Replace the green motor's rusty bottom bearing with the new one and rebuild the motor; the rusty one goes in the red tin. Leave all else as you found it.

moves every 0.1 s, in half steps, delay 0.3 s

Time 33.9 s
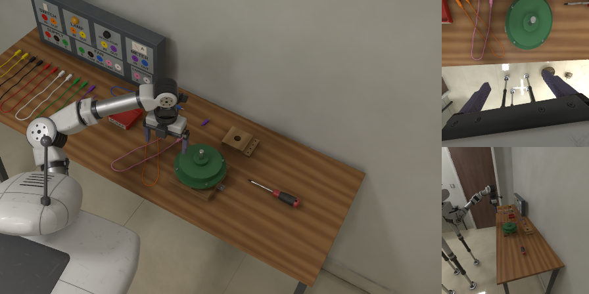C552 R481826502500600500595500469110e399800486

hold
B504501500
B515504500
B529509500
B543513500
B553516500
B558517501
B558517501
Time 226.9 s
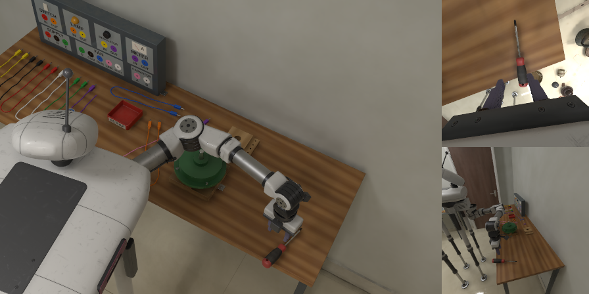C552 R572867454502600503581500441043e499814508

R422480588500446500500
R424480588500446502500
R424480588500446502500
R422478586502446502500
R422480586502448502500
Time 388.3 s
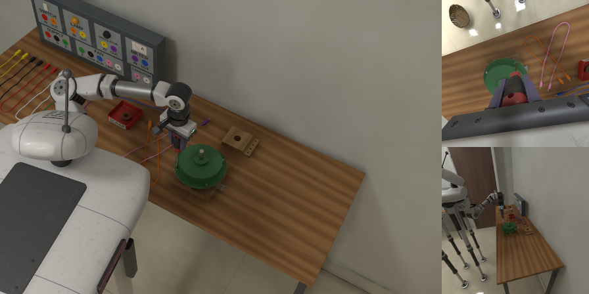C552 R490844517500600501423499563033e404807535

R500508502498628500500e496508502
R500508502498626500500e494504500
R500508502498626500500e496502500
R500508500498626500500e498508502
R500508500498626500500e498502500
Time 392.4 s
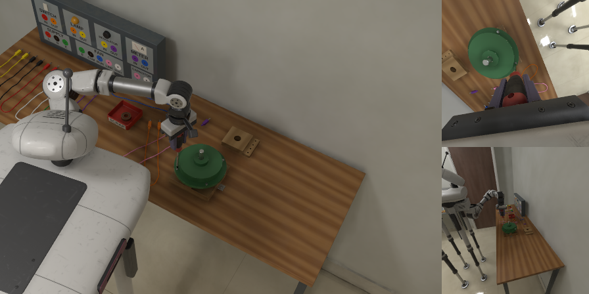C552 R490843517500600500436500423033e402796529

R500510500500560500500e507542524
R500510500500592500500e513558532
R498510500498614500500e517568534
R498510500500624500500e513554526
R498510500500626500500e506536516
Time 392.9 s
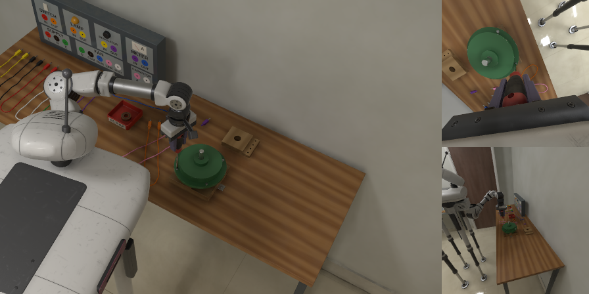C552 R490844517500600500426500433033e402798530

R498510500500626500500e498512504
R498508500500628500500e496500498
R500508502500628500500e496504500
R500508502500626500500e498506502
R500508502498626500500e496502500
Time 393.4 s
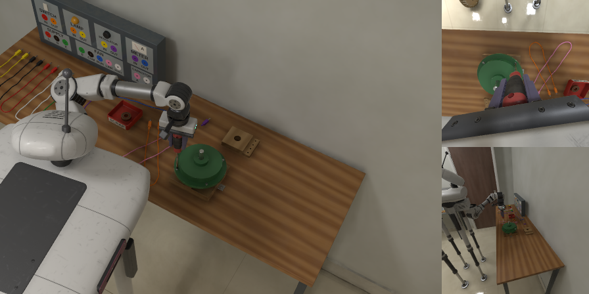C552 R490844517500600501406500534033e405808535

R500508502500626500500e496504500
R500508502500626500500e498508502
R500508502500626500500e496504500
R500508502498628500500e496502500
R500508502498628500500e498508502
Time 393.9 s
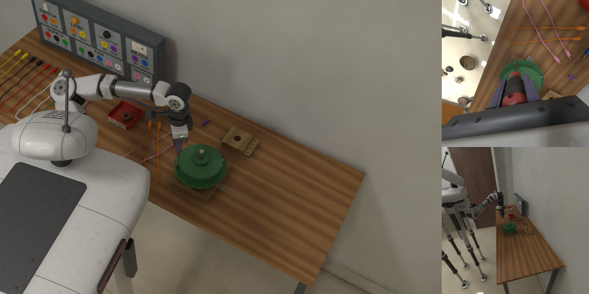C552 R490844517500600501489499599033e404807535

R502508500498626500500e498504502
R502508500500626500500e498500500
R502508500500628500500e500506502
R500508500498628500500e500506502
R502508500498626500500e498500500
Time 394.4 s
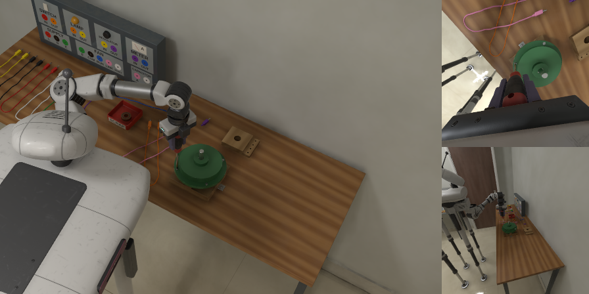C552 R490844518500600500584500554033e404808535

R502508500498618500500e502508504
R500508500498578500500
R500508500
hold
hold
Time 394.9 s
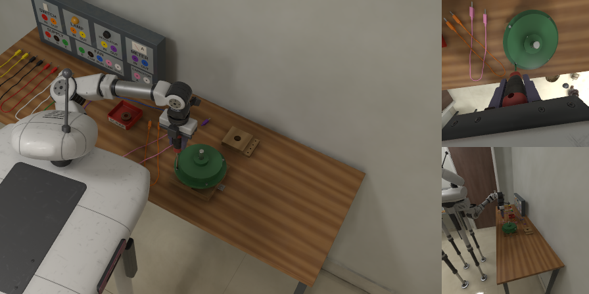C552 R490844518500600500588500453033e404808535

R500498498500506500500
R500492500498500500500
R500490500498456500500
R498494500500408500500
R498498500500382500500
R498500498500376500500e485456474
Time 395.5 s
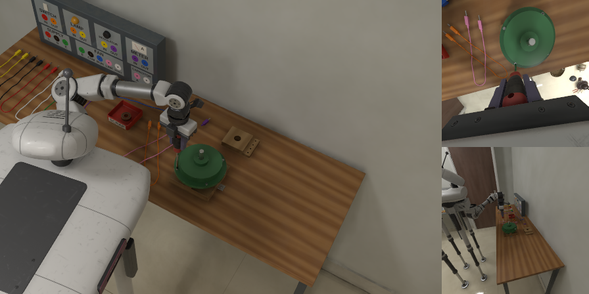C552 R490844518500600500585500447033e405809536

R500500500500374500500e496486492
R500500500500376500500e498496498
R500498500498376500500e498494496
R498500498500376500500e498498498
R500500498500374500500e502506504
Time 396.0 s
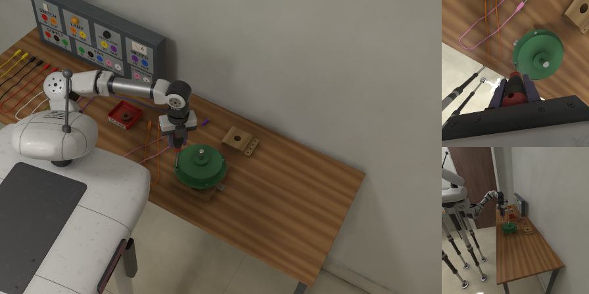C552 R490843518500600500591500541033e401799530

R500500498500374500500e500500500
R500500498500376500500e500498498
R500500498500376500500e502500500
R502498500500374500500e504502502
R502500500500374500500e504504504
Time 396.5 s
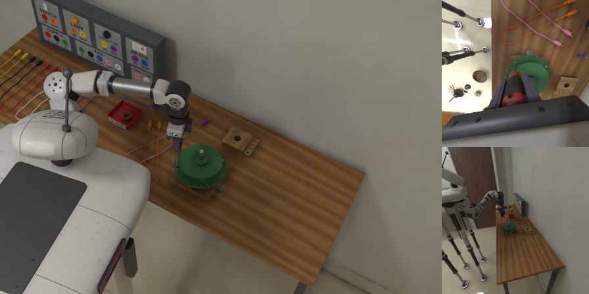C552 R490843517500600500503500600033e401798530

R502500500500376500500e502498500
R500500500500376500500e502498500
R500500500500374500500e502502502
R502500500500374500500e504502502
R502500500500376500500e502494496
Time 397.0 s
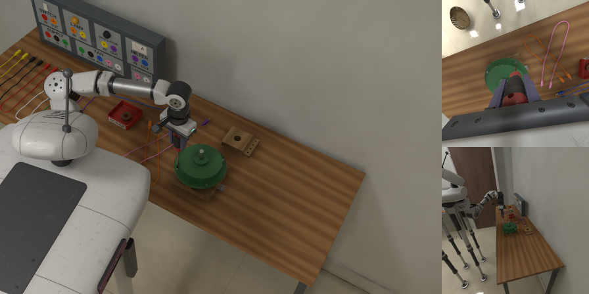C552 R490843517500600500412500547033e402798530

R502498500500378500500e502496498
R500500500500394500500
R500504502498418500500e494476486
R500512500500454500500
R500518500500488500500
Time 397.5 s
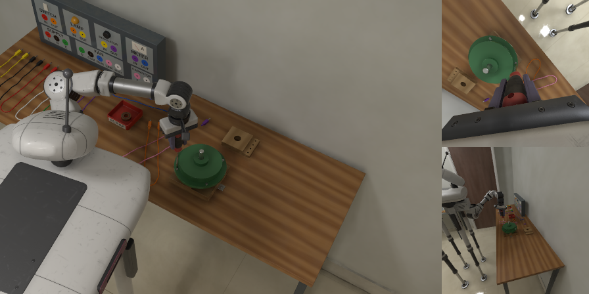C552 R490843517500600501419500441033e402798530

R500514500500528500500
R500512500500560500500
R500512500500590500500
R498512500500608500500
R498512500500618500500
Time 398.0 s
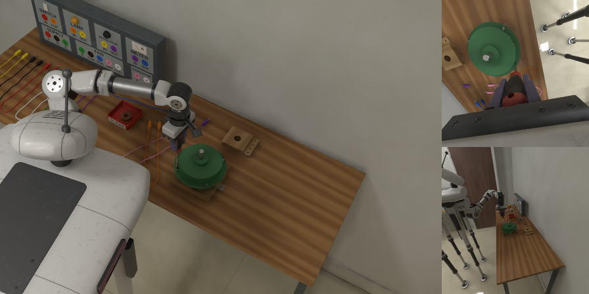C552 R490844517500600500441500419033e401795529

R498512502498620500500e510548522
R500510502498622500500e504524510
R500510502500622500500e496504500
R498510500500620500500e498512504
R498510500500620500500e498512504
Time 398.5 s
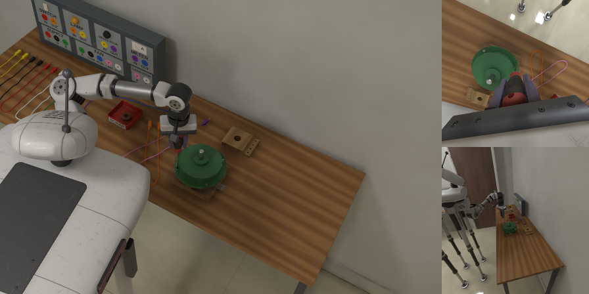C552 R490844517500600500400500498033e404807535

R500510502500620500500e496502500
R500510502500620500500e494502498
R500510502498622500500e496506500
R500510502498622500500e496508502
R500510502498620500500e498510504
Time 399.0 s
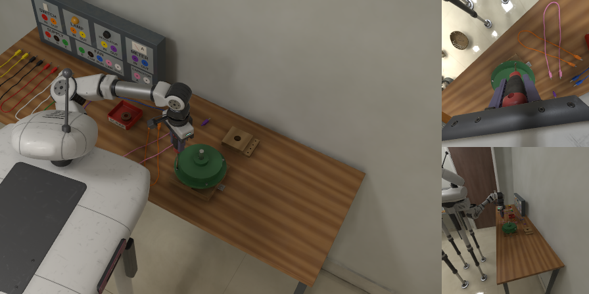C552 R490844517500600501449499586033e404808535

R500510500500620500500e498508502
R502510500498622500500e496502500
R502510502498622500500e500510504
R502510502498620500500e498510504
R500510500498620500500e498502500
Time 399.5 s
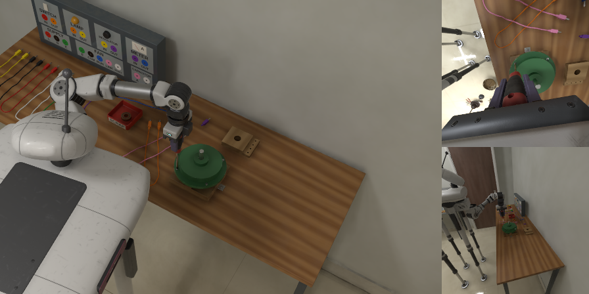C552 R489844517500600501550499586033e404808535

R500510500498622500500e498504500
R502510500498616500500e498502500
R502510500498576500500e500496498
Re498500500
R500510498500510500500
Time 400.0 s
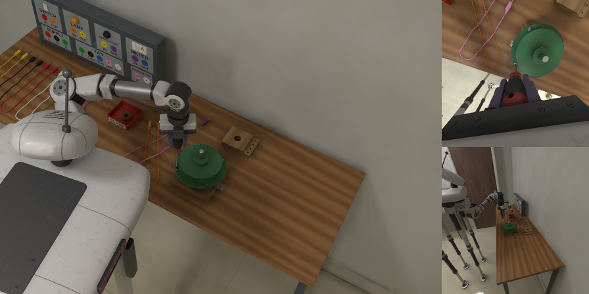C552 R490844518500600500600500499033e404808535

hold
R500506500
R500490500
R500470500498502500500
R504440500500488500500
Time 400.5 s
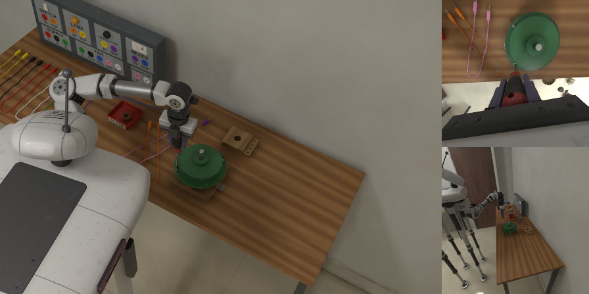C552 R490844518500600500595500468033e404806535

R510414500500468500500
R520434504500436500500
R528452509500410500500e521442476
R532456509500394500500e532466489
R534458509500388500500e538478497
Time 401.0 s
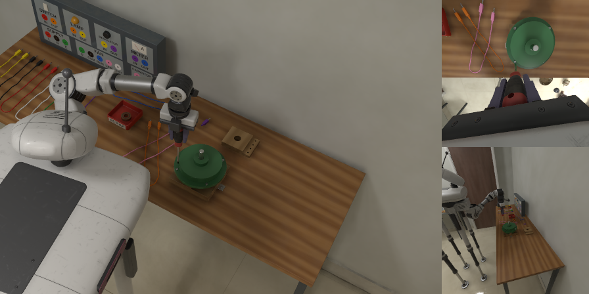C552 R491834518500600500598500478033e405801533

R536466511500384500500e540486503
R536472509500384500500e540488503
R534478509500384500500e538494503
R534484509500384500500e536496501
R536492511500382500500e534494501
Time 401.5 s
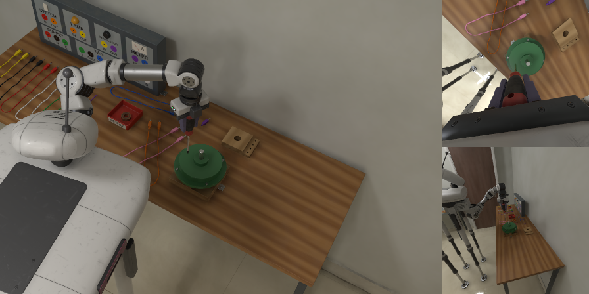C552 R499823520500600500576500565033e413791530

R536498509500382500500e534496501
R536500509500384500500e536502505
R534500511500384500500e536506505
R534502511500384500500e534504503
R534508509500384500500e534506503
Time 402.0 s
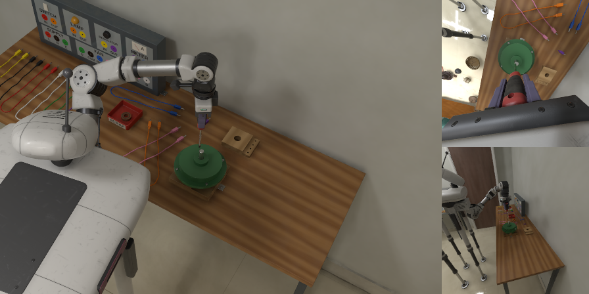C552 R508819523500600500482500598033e423789530

R536514509502384500500e534508505
R536522509500382500500e530506503
R536530509500382500500e530514505
R536534509500384500500e528510503
R536536509500384500500e530516507
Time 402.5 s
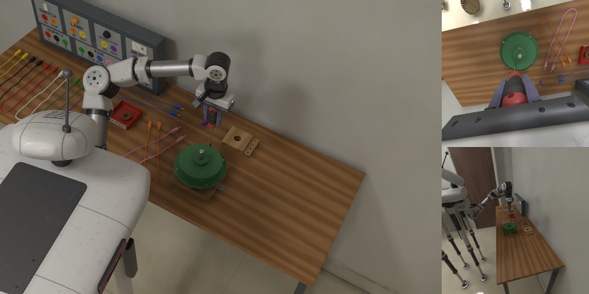C552 R518821526500600500406500534033e432791531

R534536509500386500500e526508503
R530538509500400500500e520502498
R524536507500420500500
R514530504500454500500
R504522500
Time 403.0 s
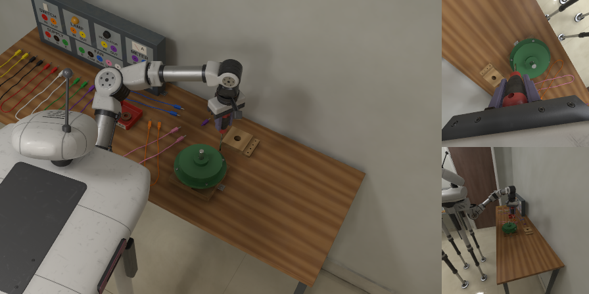C552 R527830528500600500423500436033e440794533

hold
hold
hold
R500500500
hold
